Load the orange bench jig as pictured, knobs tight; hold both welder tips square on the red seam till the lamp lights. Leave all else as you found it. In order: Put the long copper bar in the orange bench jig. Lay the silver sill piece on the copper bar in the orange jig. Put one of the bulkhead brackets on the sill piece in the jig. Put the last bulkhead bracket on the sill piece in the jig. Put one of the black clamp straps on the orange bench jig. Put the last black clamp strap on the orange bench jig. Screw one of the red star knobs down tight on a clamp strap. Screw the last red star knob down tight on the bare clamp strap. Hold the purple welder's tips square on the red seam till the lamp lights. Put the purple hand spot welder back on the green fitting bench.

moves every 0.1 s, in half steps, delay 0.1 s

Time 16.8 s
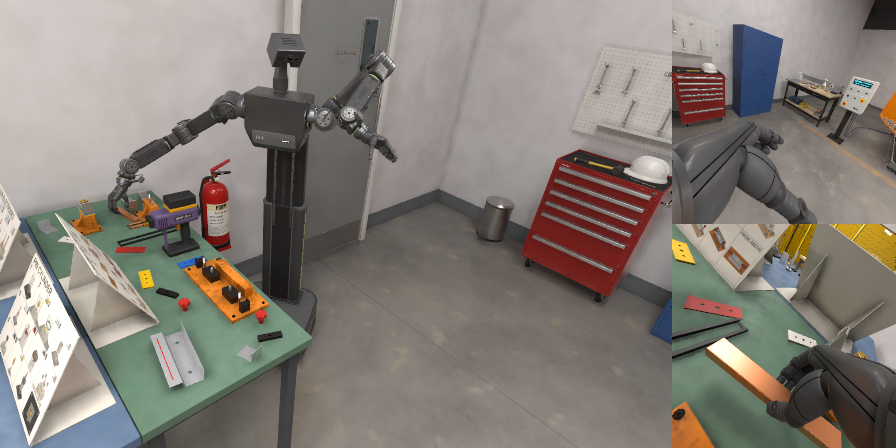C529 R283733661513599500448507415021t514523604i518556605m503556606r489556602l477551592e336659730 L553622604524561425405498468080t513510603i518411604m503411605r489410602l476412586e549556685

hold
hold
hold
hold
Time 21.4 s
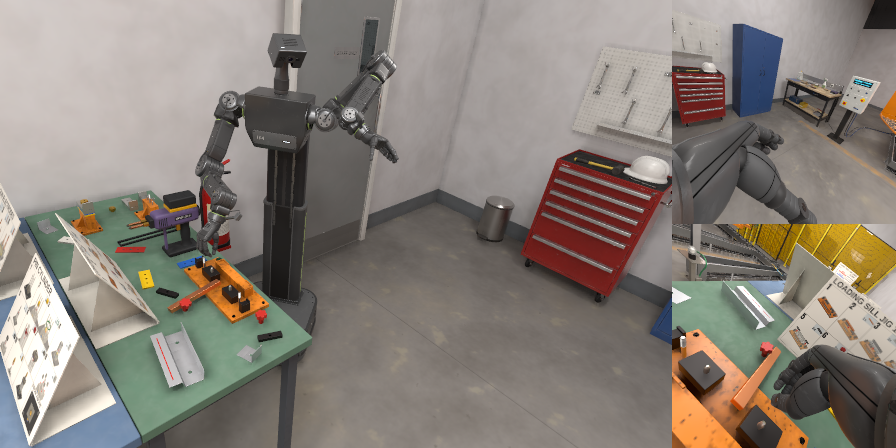C529 R406714566512599495438504422001t513534605i518547606m504546605r489550602l477545592e383671656 L553622604524561425405498468080t513510603i518411604m503411605r489410602l476412586e549556686

Rt500504500i500494500m500495500r500495500
Rt501507497i499495498m500498499r500493500
Rt502516493i499491496m500496498
Rt503525488i498486494m500494497
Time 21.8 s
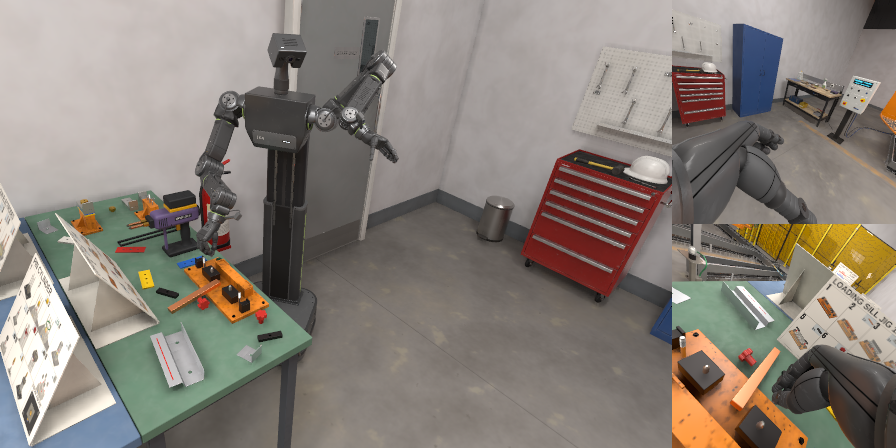C529 R407714566512599495438504422000t513537604i518544605m504543605r489544602l477543592e383671656 L554623604524561425405498468080t513510603i518411604m503411605r489410602l476412586e549557686

Rt503524488i499486494m500494497
hold
hold
hold
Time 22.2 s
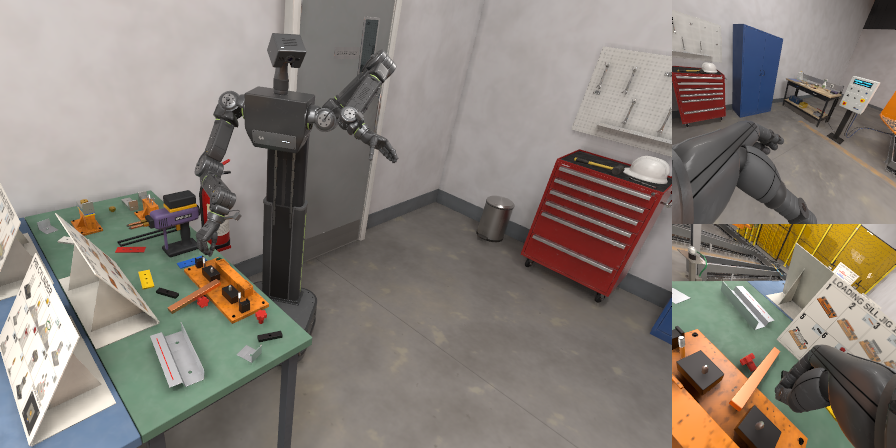C529 R407714566512599495438504422000t511541603i514546606m503543605r489542602l477543592e383671656 L553622604524561425405498468080t513510603i518411604m503411605r489410602l476412586e549557686

hold
B502502499
B507507498
B514513495
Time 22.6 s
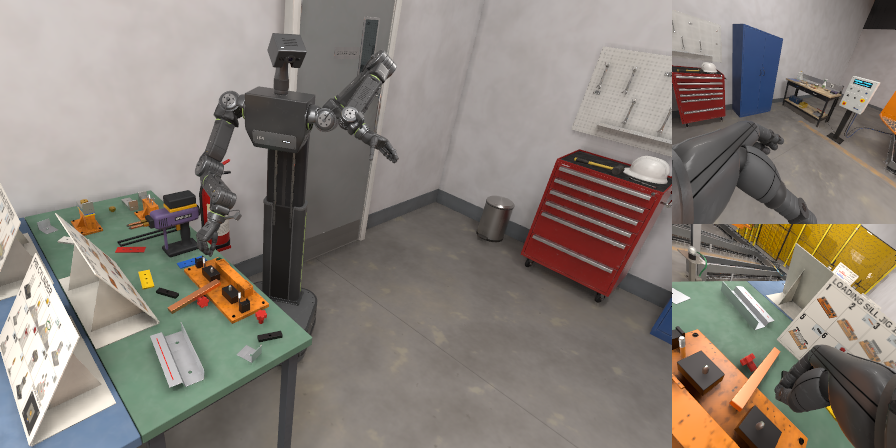C529 R407714566512599495437504422000t511541603i514546606m503543605r489542602l477543592e384671655 L554622604524561425405498468080t513510603i518411604m503411605r489410602l476412586e549557684

R502500498 B521520492
B528527490
B534533488
B539538485
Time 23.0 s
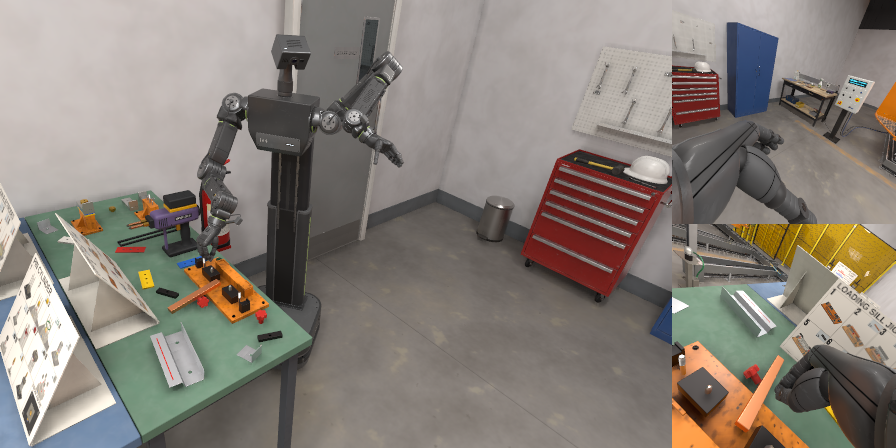C529 R411714554512599495435504424000t511541603i514546606m503543605r489542602l477543592e391671644 L559622588522561424404498471080t513510603i518411604m503411605r489410602l476412586e557557668

B543542484
B547545483
B549548482
B551549481
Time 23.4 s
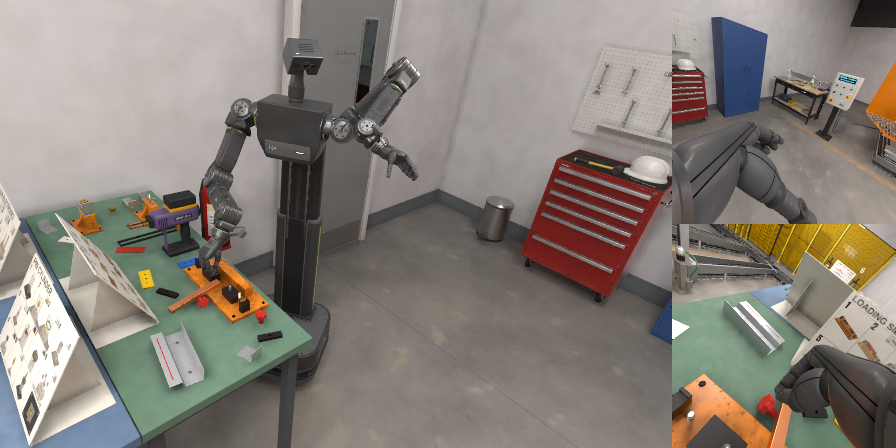C529 R419714531512599494431504428000t511541603i514546606m503543605r489542602l477543592e402671625 L568622556517561423403498476080t513510603i518411604m503411605r489410602l476412586e569557641

B552549481
B551549481
B549548481
B547545483
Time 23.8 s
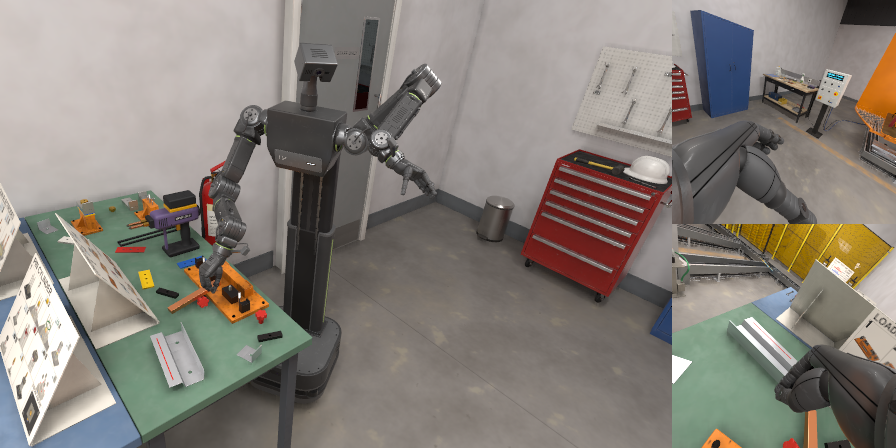C529 R425714508511599494427504432000t511541603i514546606m503543605r489542602l477543592e413671603 L575623524513562422402498482080t513510603i518411604m503411605r489410602l476412586e581557610

B543541484
B538537486
B533532488
B528526490
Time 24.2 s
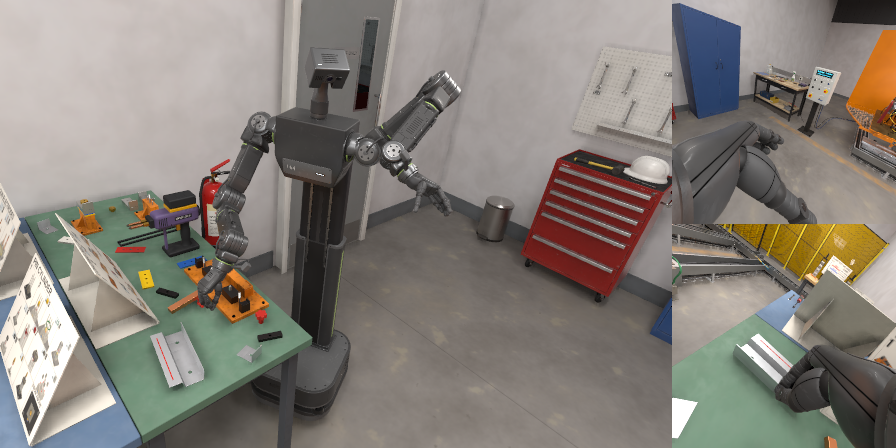C529 R428714491511599493425504434000t511541603i514546606m503543605r489542602l477543592e420671586 L579623502510562422401498486080t513510603i518411604m503411605r489410602l476412586e588556585

B521520492
B513513495
B506506498
hold
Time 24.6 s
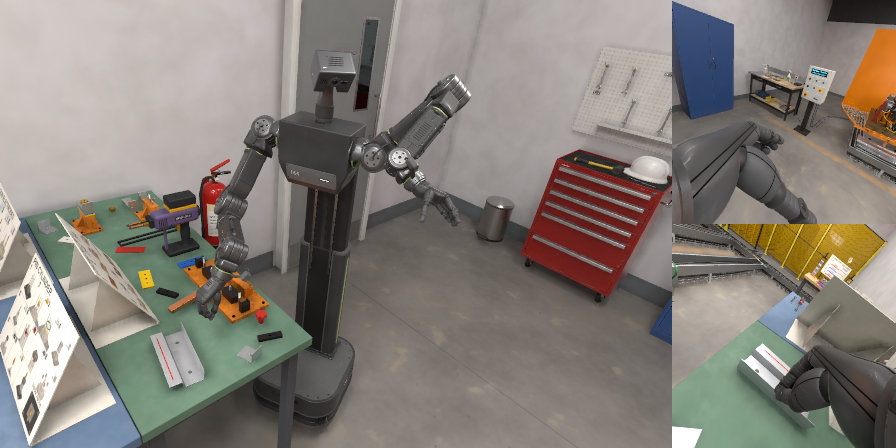C529 R429714485511599493424504435000t511541603i514546606m503543605r489542602l477543592e423671579 L580623494509562422401498487080t513510603i518411604m503411605r489410602l476412586e591556576

hold
hold
hold
hold
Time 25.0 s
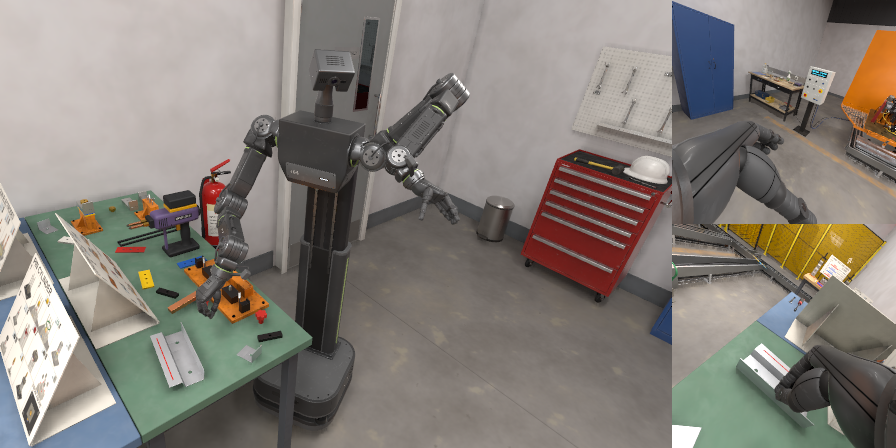C529 R429714486511599493424504435000t511541603i514546606m503543605r489542602l477543592e423671579 L580622495509561421401498487080t513510603i518411604m503411605r489410602l476412586e591557576

hold
hold
hold
hold
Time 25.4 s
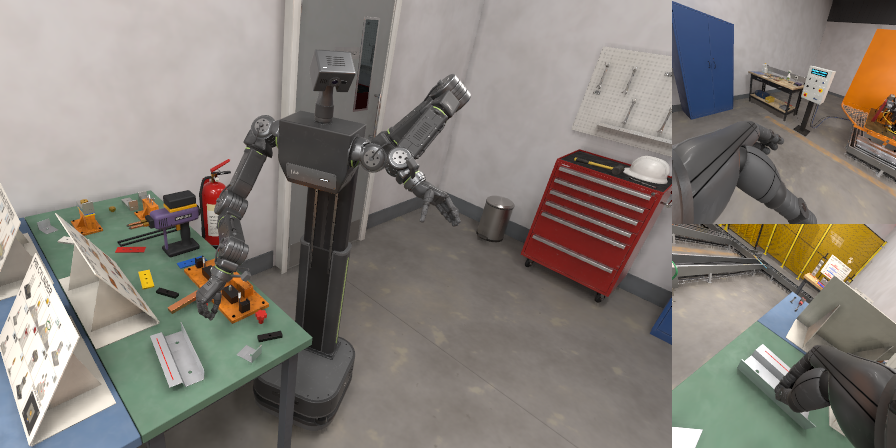C529 R429714486511599493424504435000t511541603i514546606m503543605r489542602l477543592e423671579 L580622495509561422401498487080t513510603i518411604m503411605r489410602l476412586e591557576

hold
hold
Rt504518491m501497498
Rt504516493i503489496
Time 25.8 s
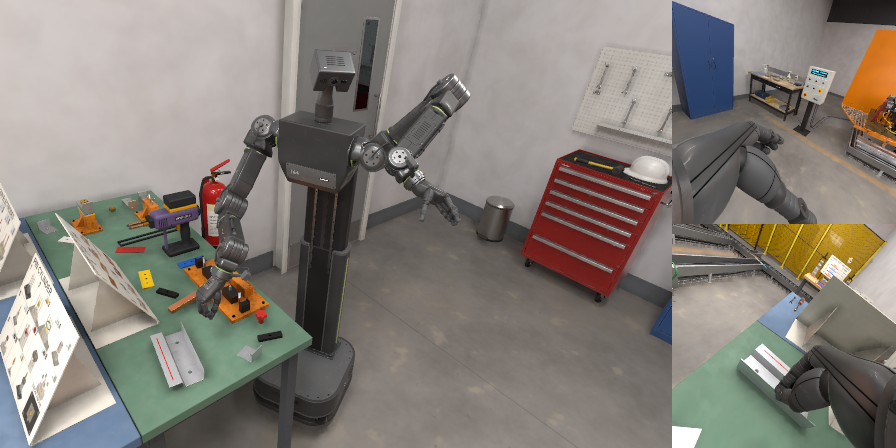C529 R429714486511599493424504435000t511540603i514546606m503543605r489542602l477543592e423671579 L580622495509561422401498487080t513510603i518411604m503411605r489410602l476412586e591557576

Rt502499501i502505501m501491488r501495495l501499499
Rt501477504i500524502m501489474r503487480l506491490
Rt498459503i498535500m501491465r503488463l508485474
Rt498460501i497533498m501500468r501496462l505490463
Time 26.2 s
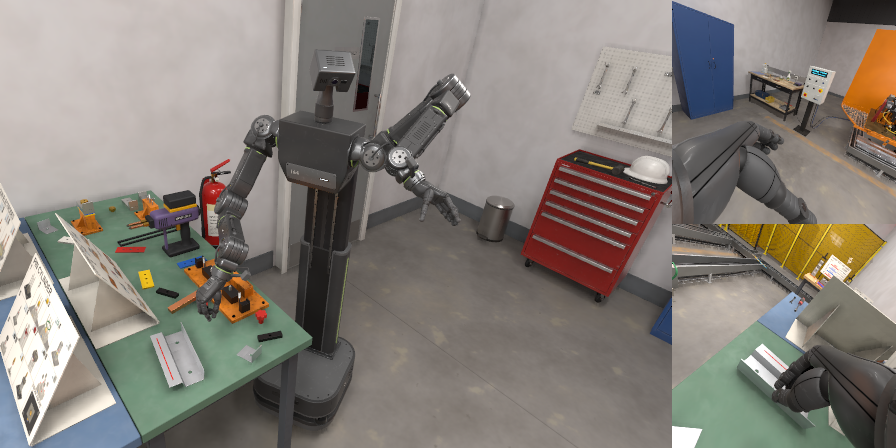C529 R429714486511599493424504435013t512523607i516565608m504533581r492530583l483534582e423671579 L580622495509561422401498487080t513510603i518411604m503411605r489410602l476412586e591557576

Rt501470498i497524496r500503476l500498470
Rt502481496m500503492r499503490l498503485
Rt501489497l499502495
Rr500502497l500501497
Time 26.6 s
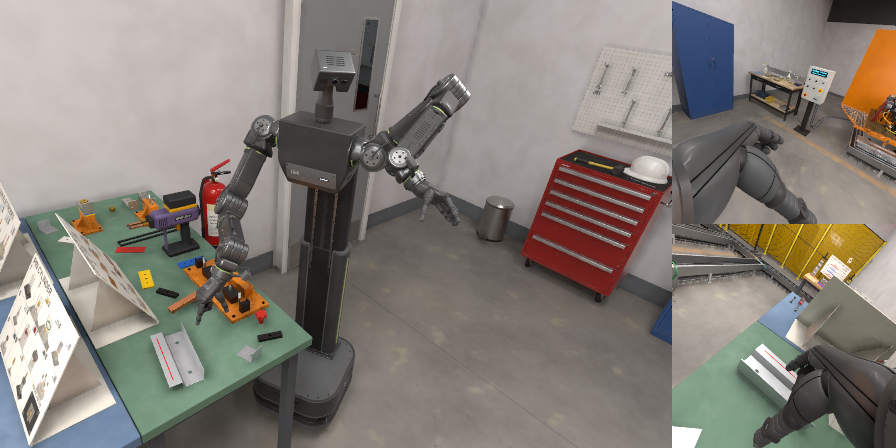C529 R429714486511599493424504435059t513491604i513587604m505537562r492532557l482532552e423671579 L580622495509561422401498487080t513510603i518411604m503411605r489410602l476412586e591557576

Rr500501499l500500499
Rl500500499
Rr500501499l500501499
Rr500501499l500501499
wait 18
R493506528500490492500t500506502i500498501
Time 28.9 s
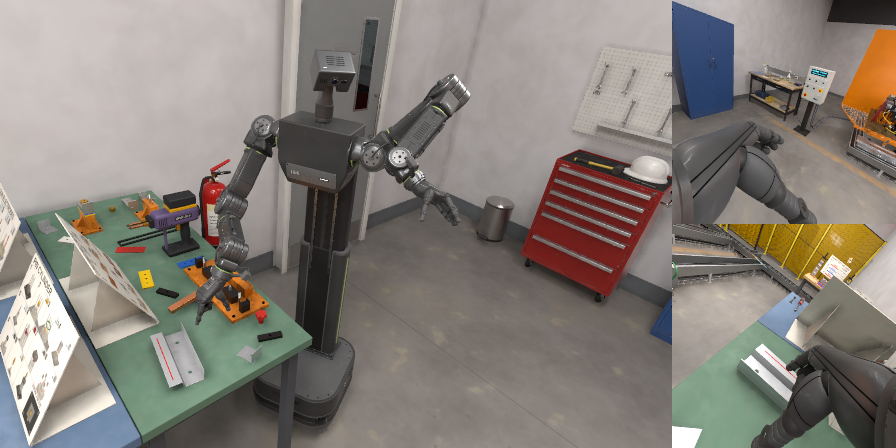C529 R429714486511599493424504435060t513490603i513588604m505537562r492534555l482533550e423671579 L580622495509561422401498487080t513510603i518411604m503411605r489410602l476412586e591557576

R487516554502480484500t500509501i500493501e441512551
R476528590505466472500t500514501i500488501e414518586
R470536607509458466500t500513500i500488500e406514600
R456546605519456466500t500512500i500489500
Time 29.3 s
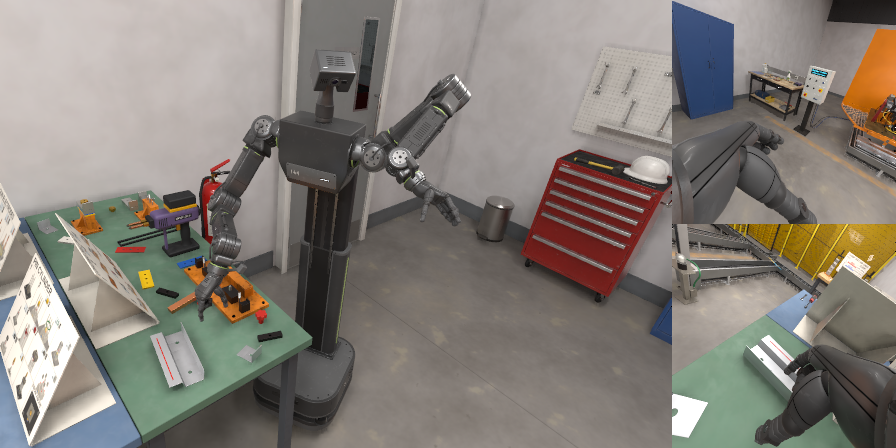C529 R426718498524597498436515424041t513503604i513576606m505537562r492534555l482533550e411674591 L580622495509561422401498487080t513510603i518411604m503411605r489410602l476412586e591556576

R446552591531460477500t500504500i500498500
R440540585540474499500t500513500i500488500m500500498r500500499l500500499e450474521
R440522589544488521500t500502500i500497500m501500500r499500500l501500500e442458511
R442508595541500537500t500508499i500491499m500500499r500500499l500500499e432442507
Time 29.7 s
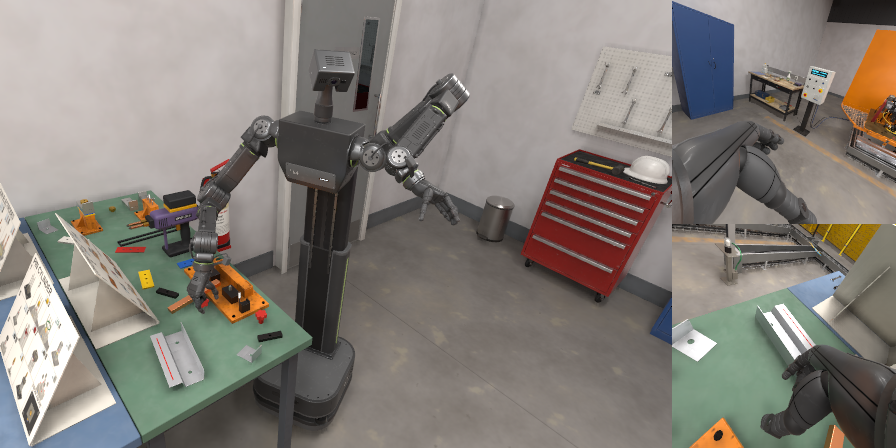C529 R416726516524594525450534420026t513513605i513566606m505537562r492534555l482533550e401671598 L580622495509561422401498487080t513510603i518411604m503411605r489410602l476412586e591557576

R442504599541504545500t500497500i500503500m500500501r500500501l500500501e420412490
R444504599539506545500e423386468
R444504593537506541500i500504500e435374453
R450502577529506533500e459394455
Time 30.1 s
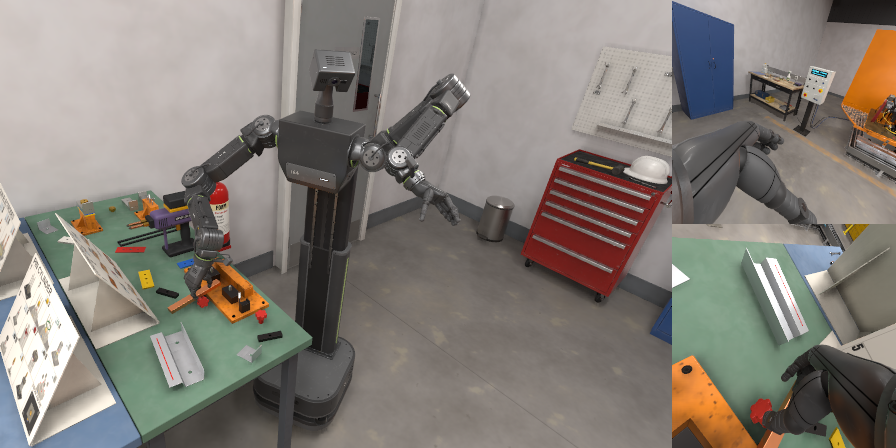C529 R406727533501590544439536429029t513511605i513568605m505537562r492534556l482533550e388654595 L580622495509561421401498487080t513510603i518411604m503411605r489410602l476412586e591557576

R461500555521504524500e479424464
R475498531514504514500e493458476
R490498516
hold
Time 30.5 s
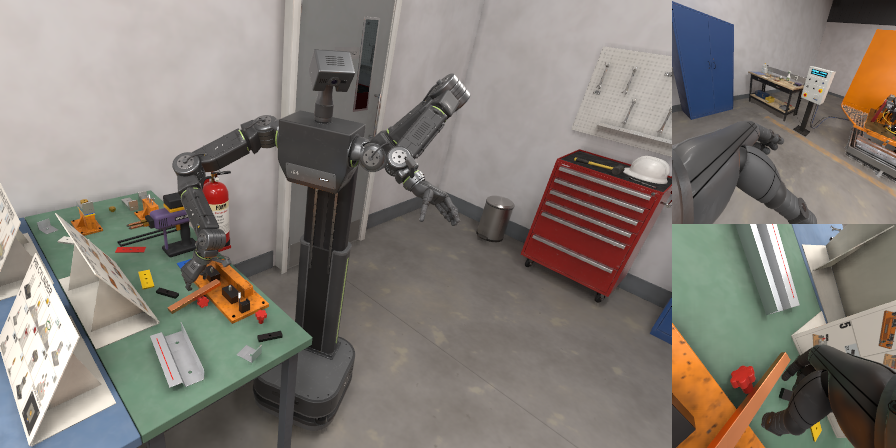C529 R402726538495586551435536433030t513510605i513569605m505537562r492534556l482533550e385644590 L580622495509561422401498487080t513510603i518411604m503411605r489410602l476412586e591557576

hold
hold
R506520490500498498500e512502482
R514540480498498494500t500501500i500499500e523506468
R519558474498498490500e533506457
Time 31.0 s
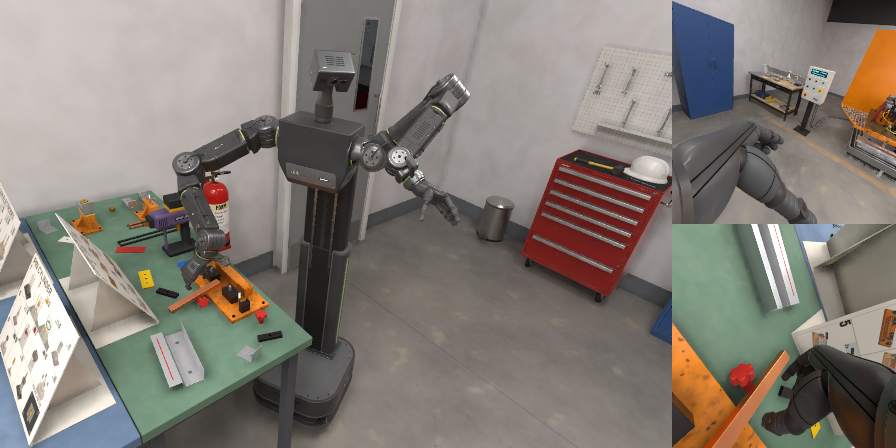C529 R402728537495586551435537433030t513510605i513569605m505537562r492534556l482533550e387645588 L580622495509561422401498487080t513510603i518411604m503411605r489410602l476412586e591557576

R521562474498498490500e537514461
R514558486498498492500e531520475
R510550500
R504542514496498498500
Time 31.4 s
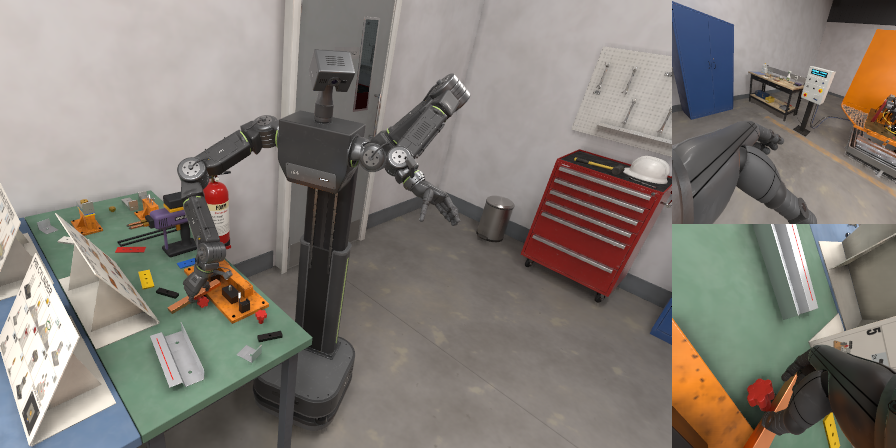C529 R406739533499586551438540432028t513511605i513568605m505537562r492534556l482533550e392648583 L580622495509561422401498487080t513510603i518411604m503411605r489410602l476412586e591557576

R502534520
R500522516
hold
hold
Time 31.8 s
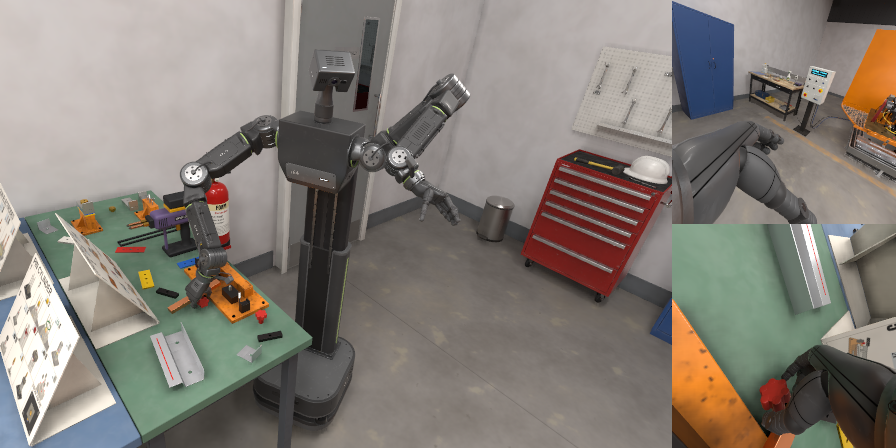C529 R406745536500587550439539431028t513511605i513568605m505537562r492534556l482533550e393650584 L580622495509561422401498487080t513510603i518411604m503411605r489410602l476412586e591557576

hold
Rt500503500i500497500
Rt500505500i500495500
hold
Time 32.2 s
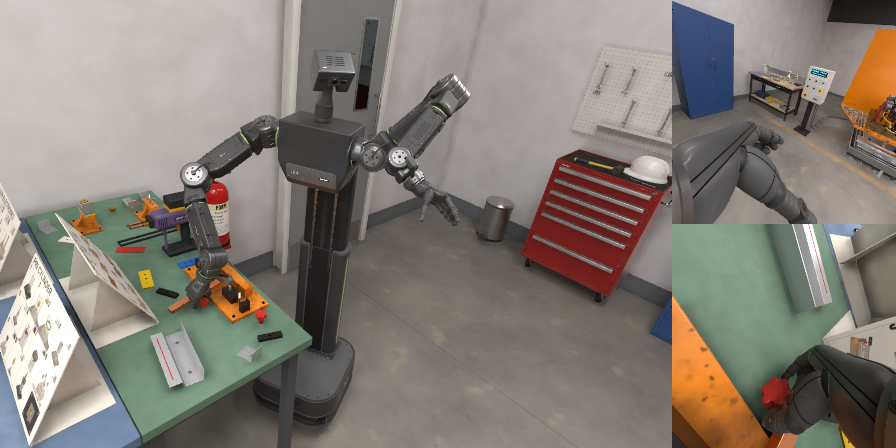C529 R406745536500587550439539431025t513513605i513565605m505537562r492534556l482533550e393650584 L580622495509561422401498487080t513510603i518411604m503411605r489410602l476412586e591557576

Rt500504500i500495500
Rt500504500i500495500
Rt500504500
Rt500505500i499500500
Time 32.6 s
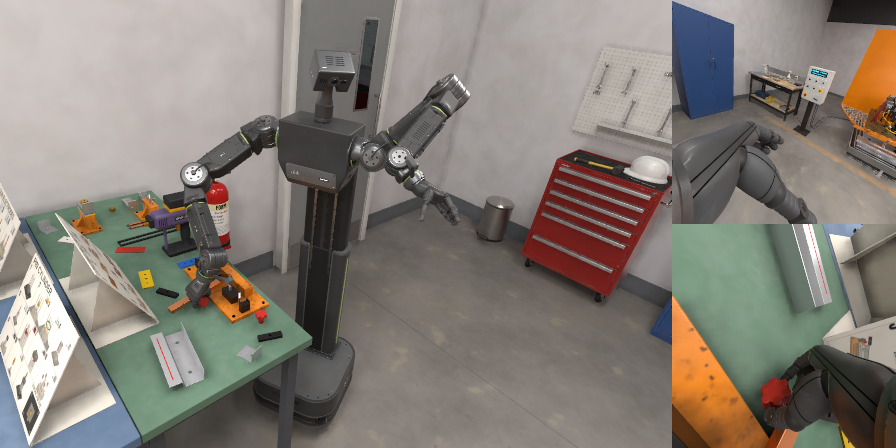C529 R406745536500587550439539431020t513517605i513561605m505537562r492534556l482533550e393650584 L580622495509561422401498487080t513510603i518411604m503411605r489410602l476412586e591557576

Rt500504499i500496499r500500499l500500499
R500496502t500506499i501493499m500500497r500500497l500500498
R504484496i501492499l501500498
R508470492t500507499i501491499l501500498
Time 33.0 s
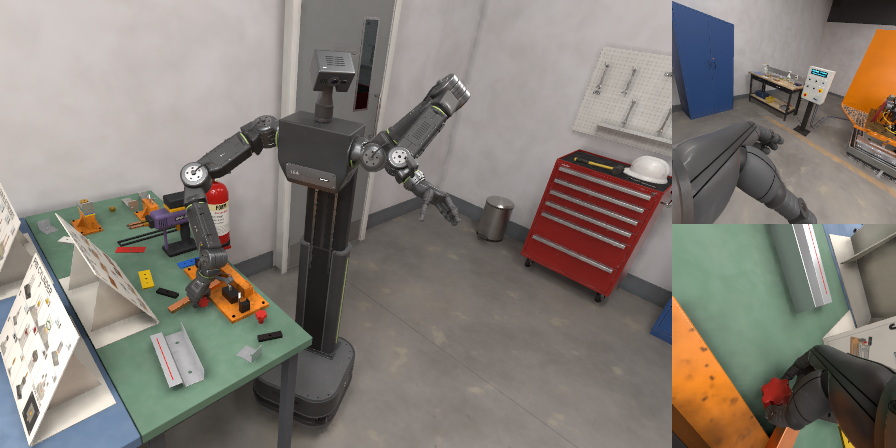C529 R406744536500587550439539431018t513519605i513561605m505537560r492534554l482533549e392650584 L580622495509561422401498487080t513510603i518411604m503411605r489410602l476412586e591557576

R510464488m500500497r500500498l501500498
R510466490t501508498i501491498r500500498l500500498
R506478494m500500497r500500498l500500498
Rt501509498m500500497r500500498l500500498
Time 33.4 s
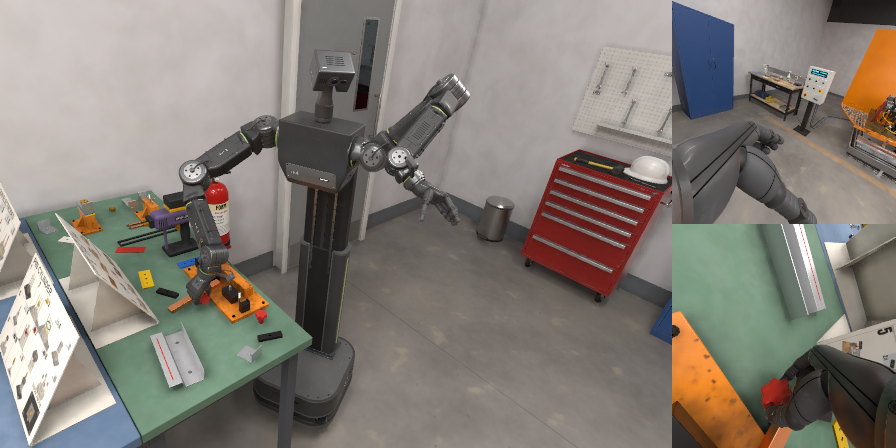C529 R408738533499587550439539431017t513518604i513559605m505537557r492534551l482533547e392648583 L580622495509561422401498487080t513510603i518411604m503411605r489410602l476412586e591557576

R500496502r500500498
Rm500500498r500500498l500501498
Rm500501498r500501498
R500498502500500498500t500510498i500491498
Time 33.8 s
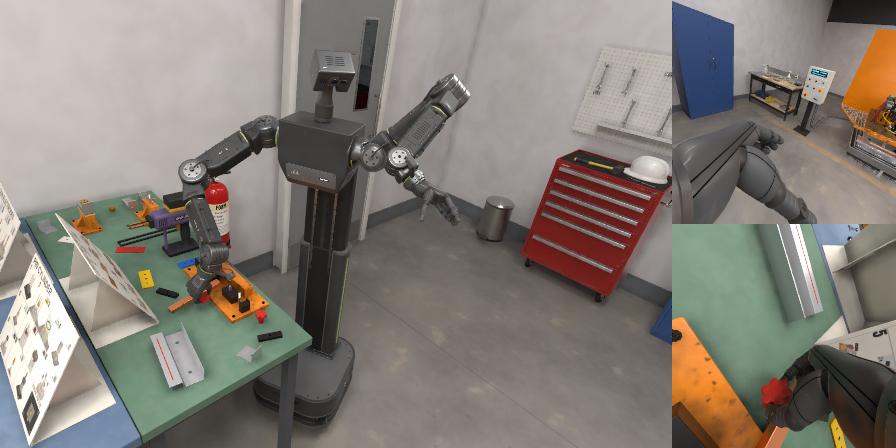C529 R408738533500587550439539431017t513518604i513559605m505537554r492534549l482534544e392647583 L580622495509561422401498487080t513510603i518411604m503411605r489410602l476412586e591557576

R500496500496494492500l500501499
R500494498490488484500i501490498r499501499
R500492494483478474500t501511498m500500499l500501499
R500490490477472465500e465484541
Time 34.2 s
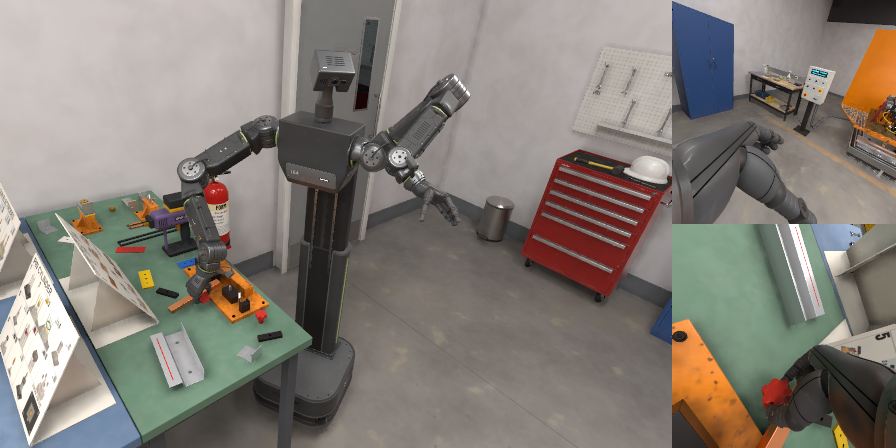C529 R408737532503589546446541426017t513519604i513559605m505538553r491535548l482535543e389647586 L580622495509561422401498487080t513510603i518411604m503411605r489410602l476412586e591557576

R500488490473468459500t501512498i502489498r500501499e463484545
R500488488473468457500i502488497
R500490488471468455500
R500490488471470455500i501487497
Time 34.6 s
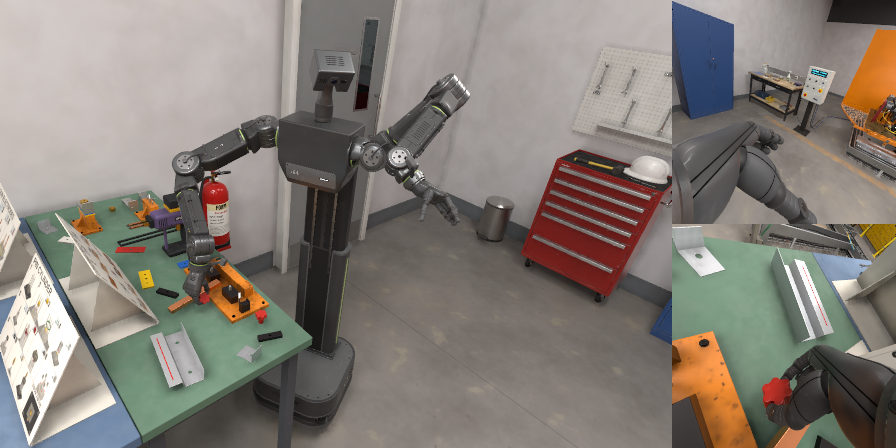C529 R409736530518592535472539412016t513520604i514559605m505538552r492536547l482535543e383644593 L580622495509561422401498487080t513510603i518411604m503411605r489410602l476412586e591557576

R500492486467476453500
R498496484467484453500
R496500484465494451500
R496504484465502451500
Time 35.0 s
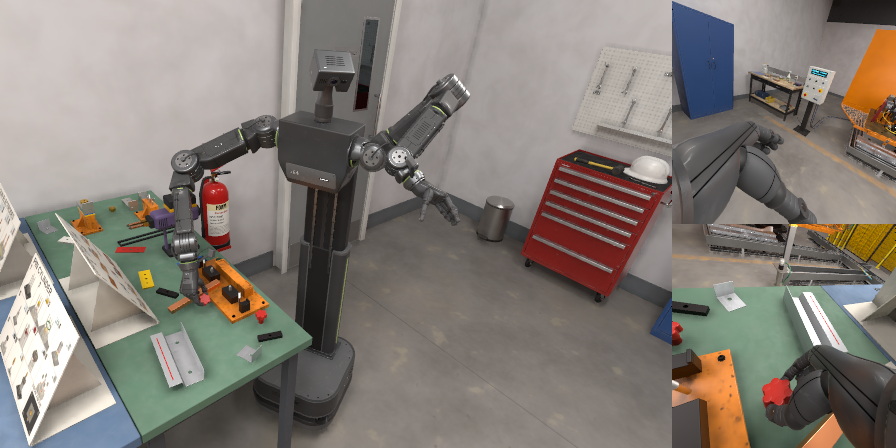C529 R410735527540589522492527404016t513519604i513559605m505538552r492536547l482535543e381648600 L580622495509561422401498487080t513510603i518411604m503411605r489410602l476412586e591557576

R496508484465508449500
R496510486465512451500
R496512488469512455500
R498514492473510461500
